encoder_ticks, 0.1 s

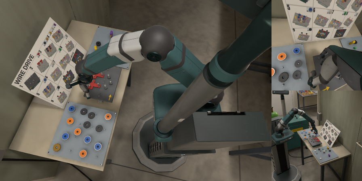R joints -78 41 97 32 53, 141 547 973, -52 -11 -85, 75 43 -51, 30, tips 16 16 107, 16 77 107, 6 44 74. Torso joints 728. Base. Camera -196 330 1827, 39 -5 -92, -2 -100 5
1163,2516,3146,2413,2653,30,16,16,107,16,77,107,6,44,74,728,0,0,2048

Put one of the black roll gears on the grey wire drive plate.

1155,2515,3158,2381,2599,30,16,16,107,16,78,107,6,44,74,728,0,0,2048
